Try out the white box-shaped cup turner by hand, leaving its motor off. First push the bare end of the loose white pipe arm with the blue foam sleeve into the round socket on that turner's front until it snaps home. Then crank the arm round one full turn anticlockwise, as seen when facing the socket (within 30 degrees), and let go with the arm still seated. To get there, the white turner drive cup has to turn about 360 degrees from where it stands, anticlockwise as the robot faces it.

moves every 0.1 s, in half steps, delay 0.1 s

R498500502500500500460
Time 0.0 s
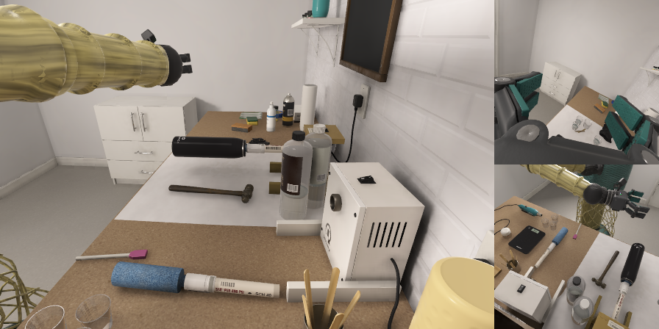C526 R438521461473509596596493528112e427504289

R502510500498504502460
R508528497495512505460
R517554492492524513471
R524580487489536523500
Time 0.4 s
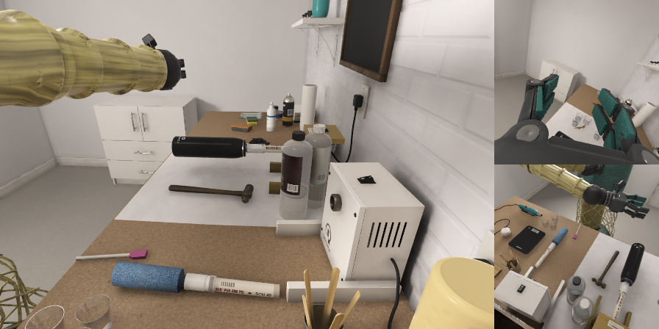C526 R440527460481511598598499519067e427506287

R531596476486544529500
R532596466482548530500
R534590454480548530500
R535582444478546530500e475484473
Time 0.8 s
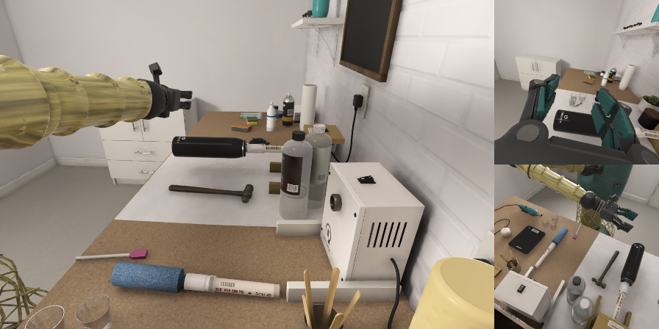C526 R447547453511522597597521485067e424511280

R539576432476544529500e471478474
R539568426474540527500e467470470
R540562420475538525500
R541556416475538523500
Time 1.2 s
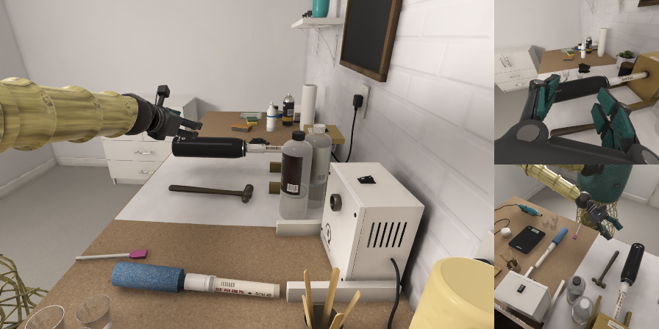C526 R455561440530539587584534457067e419509275

R533544428480530518500
R524526451485520510500e481480488
R518518466489516507500e497548475
R516516470489514507500e504590466
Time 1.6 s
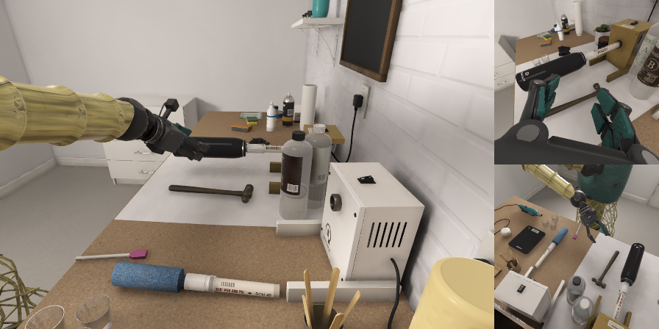C526 R461569426540553575570536438067e414505271

R514518468491512507500e502592468
R514516466491512507500e499588474
R516522456489516509500e495610473
R521528442485520510500e491626473
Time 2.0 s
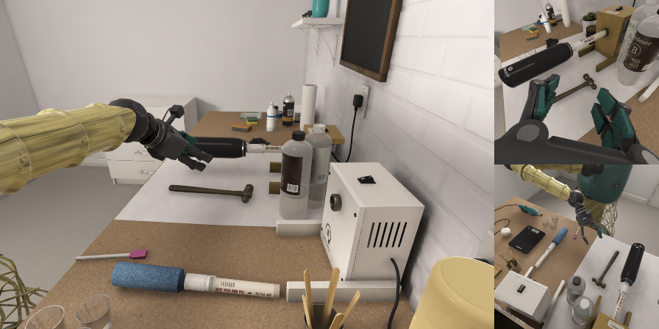C526 R465574418544560567561535429067e414524264

R527532431483524510500e489622478
R532538417481528510500e484596484
R535538410480532512500e478566481
R535540400476534511500e476548481
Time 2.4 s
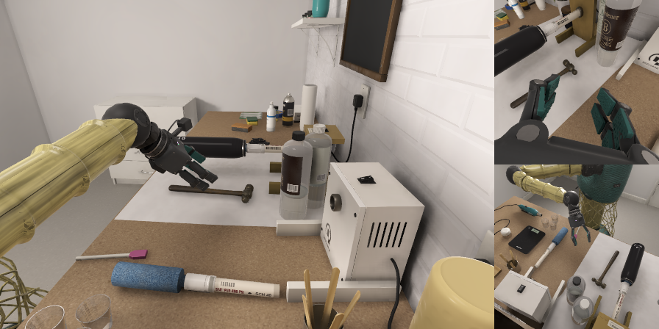C526 R472582400549572549542529414067e410554258

R533540399477534509500
R532536405479532507500
R532536403479532507500
R530536401479532507500
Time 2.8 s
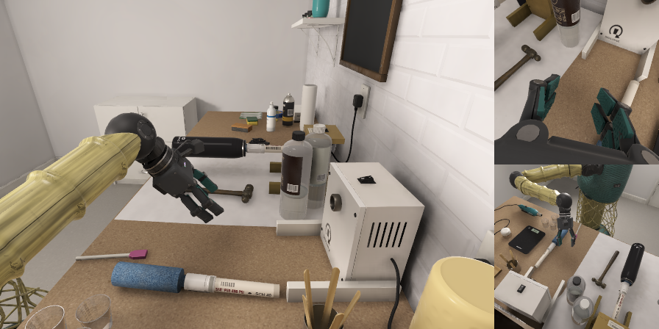C526 R478590382552581528522519404067e406563255

R528532403479532505500
R528530407479532505500
R522526418481528504500
R515518441486520502500e493490491
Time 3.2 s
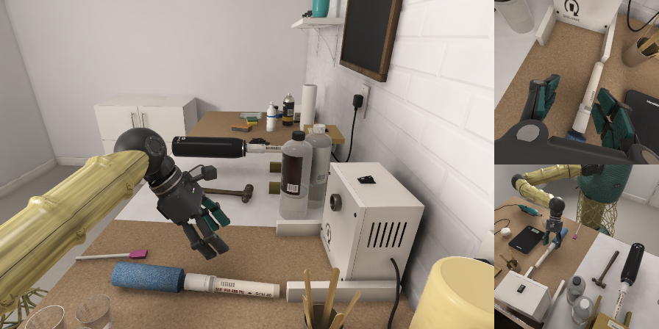C526 R484598359551586502497504400067e400571253

R510510465490512501500e499478494
R506502485e502480498
hold
hold
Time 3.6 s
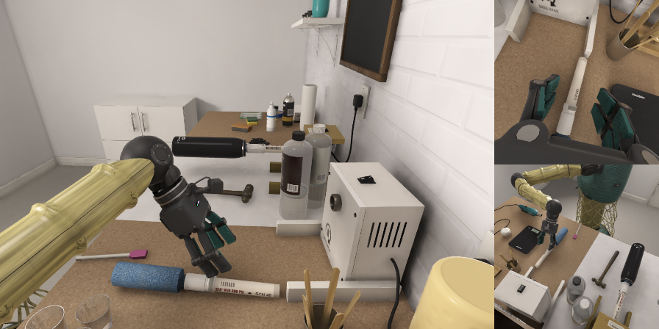C526 R486600354551586496492500400067e400568252

hold
hold
R504514500500502500486
R508532499
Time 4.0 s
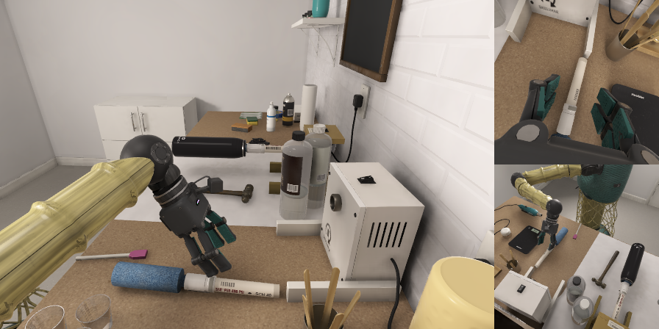C526 R486601354551586496492500400065e400568252

R512550498
R514560498
R514562498
R514558500
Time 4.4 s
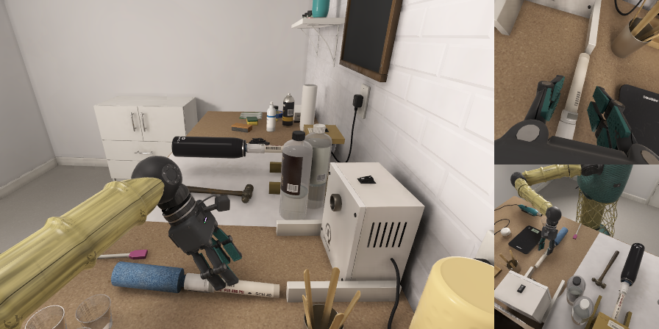C526 R489611353551586495491500400053e400567252

R508542501
R504524500
R502510500
R500502500
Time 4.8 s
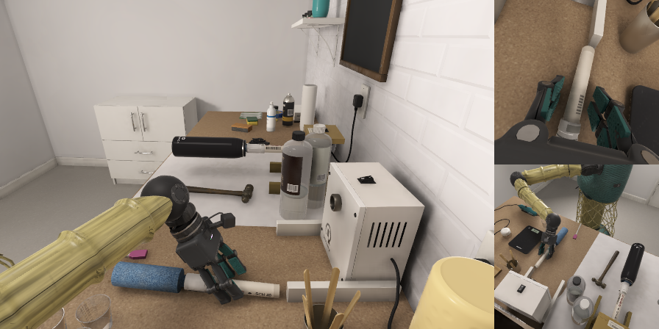C526 R491620353551586495491500400053e401565252

hold
R498498500500500500460
R498498502500500500460
R500498502500500500460
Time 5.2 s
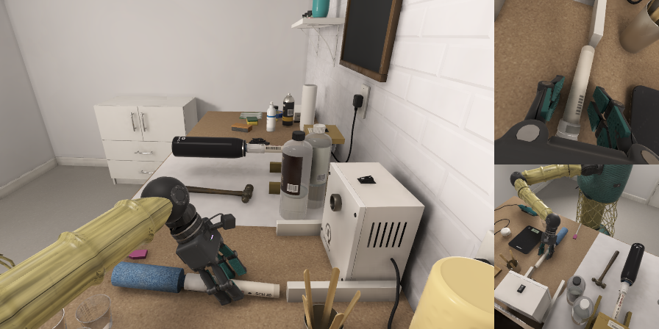C526 R491620353551586496491500400049e401566252

R500498502500500500460
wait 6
R498498502
hold
hold
R498496500
R498490500e500496500
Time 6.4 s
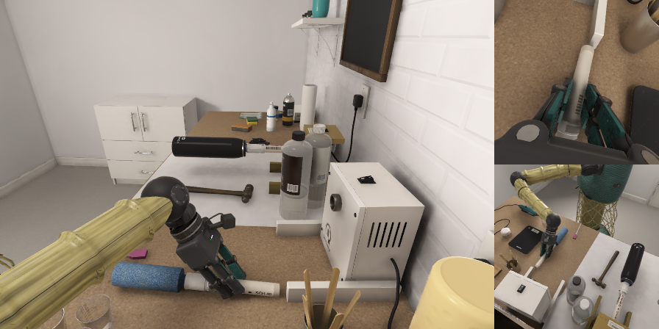C526 R491620353551586496491500400025e401566252

R500478502e500482500
R500464502e502466502
R498450502e500456500
R496444501e500458500
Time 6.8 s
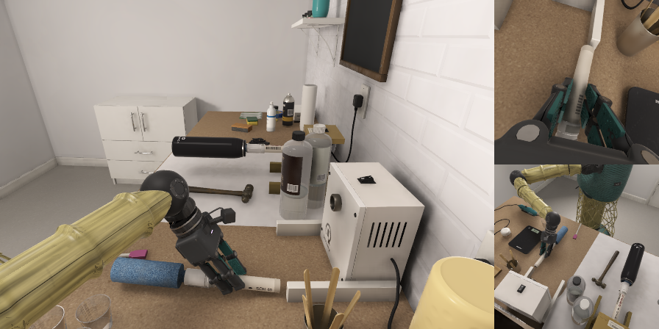C526 R491615353551586496491500400025e401562252

R498448502e500458500
R500454502e500458500
R500456502e500456500
R498454500e500454500
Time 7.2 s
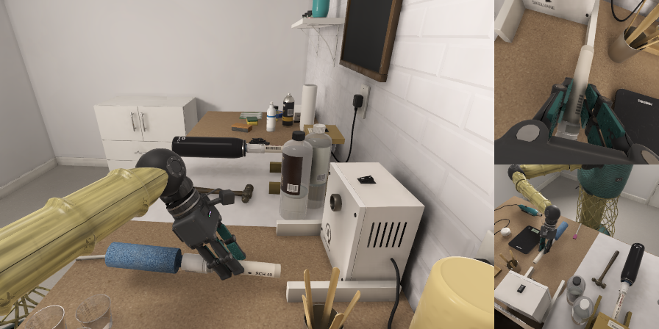C526 R491604353551586496491500400025e401553252

R498454500e500456500
R498454502e500456500
R500456502e502454500
R500460502e500460500
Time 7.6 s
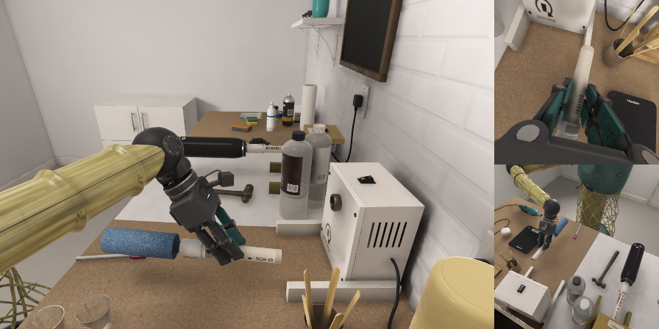C526 R491594353551586496491500400025e401541252

R498464500e500460500
R498468500e500460500
R498482502e500472500
hold
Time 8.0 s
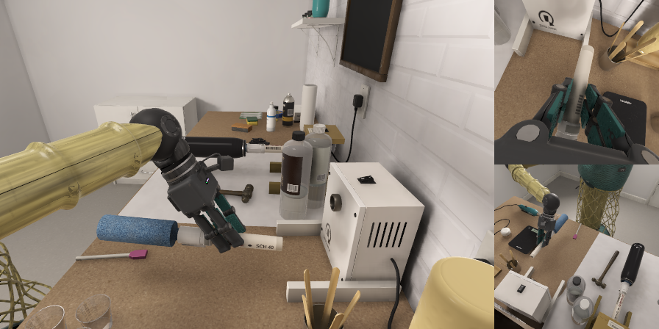C526 R491587353551586496491500400025e401533252

hold
R498498500
hold
hold
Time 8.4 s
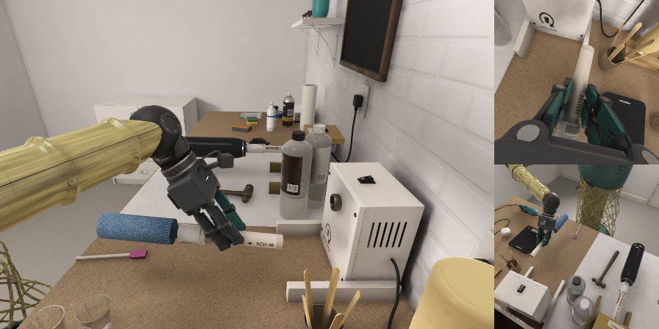C526 R491587353551586496491500400025e401533252

R506496513500500498500
R517494526500500496500
R531492542499498492500
R540492553499496490500
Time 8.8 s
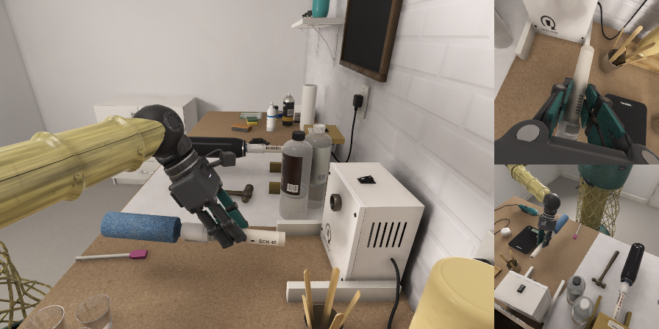C526 R494586357553585496491500400025e407523256

R545490558500494488500
R551490559500492486500
R557490558500492484500
R560490550500492482500
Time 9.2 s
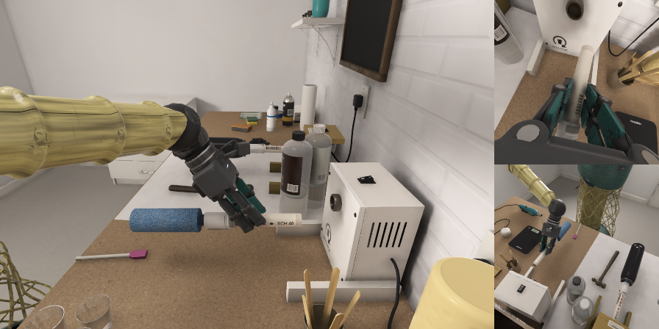C526 R503585367560580497495500400025e418503266

R558492537500492482500
R544494520501494488500
R530496506
hold
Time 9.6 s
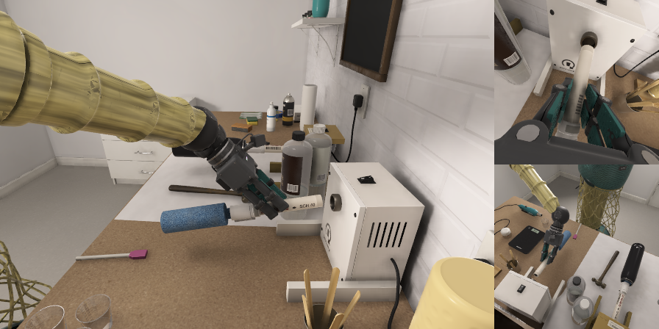C526 R515584375569573500500500400025e426491278

R504500500
hold
hold
hold
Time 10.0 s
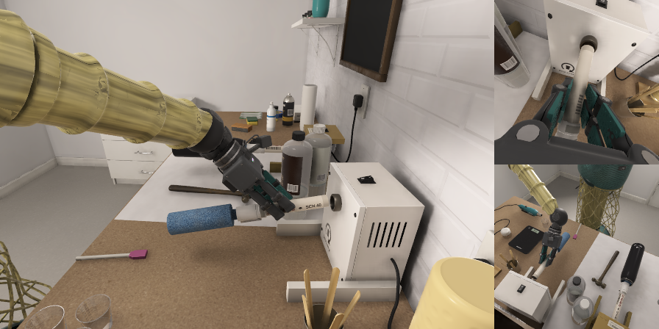C526 R517585375569573501500501400025e427491279

hold
R496496501
R496496501
hold
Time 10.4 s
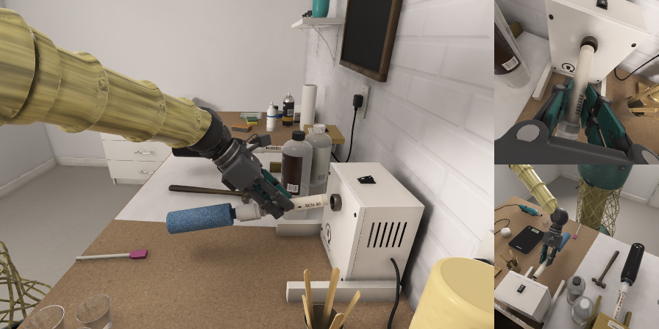C526 R517584376569573500500501400025e426491279

hold
R500500498
hold
hold
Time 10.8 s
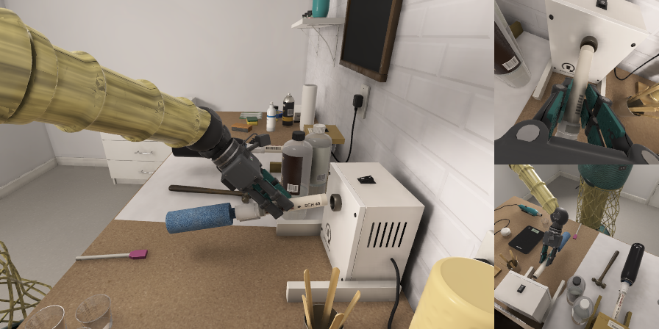C526 R517584375569573500500501400025e426491279

R498498502
R500498502
R502498500
R502498500
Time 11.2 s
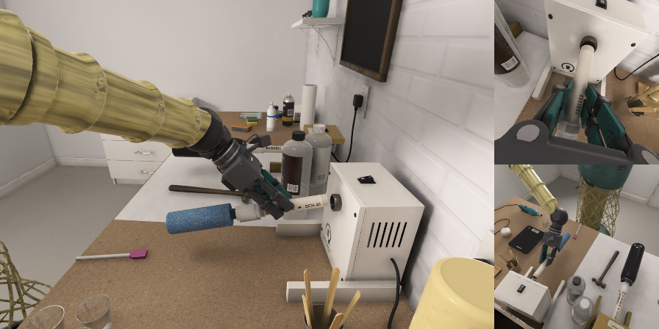C526 R517584375569573500500501400025e426491279

R502500498
R502500498
R502500500
R504500500
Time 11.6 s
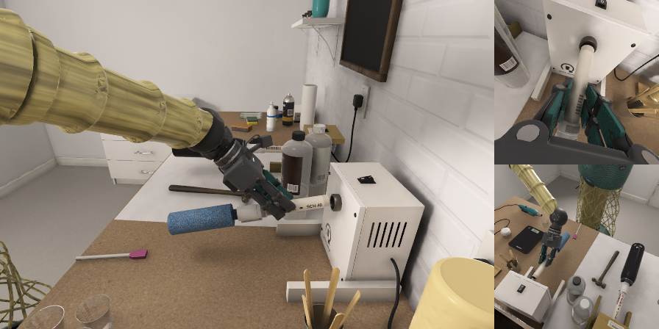C526 R518584375569573500500501400025e426491279

R506500501
R504500502
R502498502
hold
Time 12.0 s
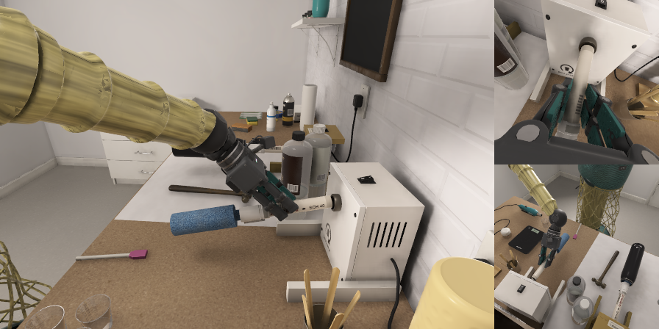C526 R519585375569573500500501400025e427490280

hold
hold
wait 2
R500500500
hold
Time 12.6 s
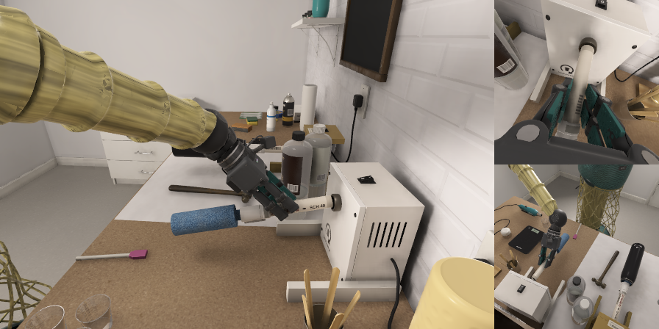C526 R520585375569573500500501400025e427490280

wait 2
R498496502
R500496502
R502498502
R504502502
